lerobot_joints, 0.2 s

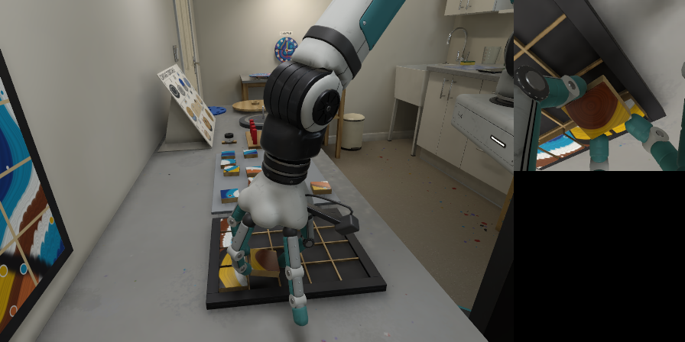R joints -40 40 98 -15 34 33, 540 361 52, 21 -1 -98, 92 33 20, 47, tips 0 -31 147, 106 -35 135, 19 26 147, -19 26 147, -109 -36 133. Torso joints 710. Camera 451 714 364, 23 -88 -41, -97 -24 -4
{"j1.pos": -40.3, "j2.pos": 39.9, "j3.pos": 97.9, "j4.pos": -14.9, "j5.pos": 33.7, "j6.pos": 33.0, "grip.pos": 30, "thumb_x.pos": 0.0, "thumb_y.pos": -31.2, "thumb_z.pos": 146.9, "index_x.pos": 106.3, "index_y.pos": -34.6, "index_z.pos": 135.0, "middle_x.pos": 18.7, "middle_y.pos": 26.3, "middle_z.pos": 146.5, "ring_x.pos": -18.7, "ring_y.pos": 25.5, "ring_z.pos": 146.6, "little_x.pos": -109.2, "little_y.pos": -35.6, "little_z.pos": 132.6, "t1.pos": 710.1}

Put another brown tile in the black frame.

{"j1.pos": -40.2, "j2.pos": 40.3, "j3.pos": 97.9, "j4.pos": -14.9, "j5.pos": 32.9, "j6.pos": 33.2, "grip.pos": 21, "thumb_x.pos": 0.0, "thumb_y.pos": -28.3, "thumb_z.pos": 146.1, "index_x.pos": 109.1, "index_y.pos": -35.5, "index_z.pos": 132.5, "middle_x.pos": 18.0, "middle_y.pos": 24.6, "middle_z.pos": 146.6, "ring_x.pos": -18.1, "ring_y.pos": 23.5, "ring_z.pos": 145.9, "little_x.pos": -109.4, "little_y.pos": -35.6, "little_z.pos": 132.6, "t1.pos": 710.1}
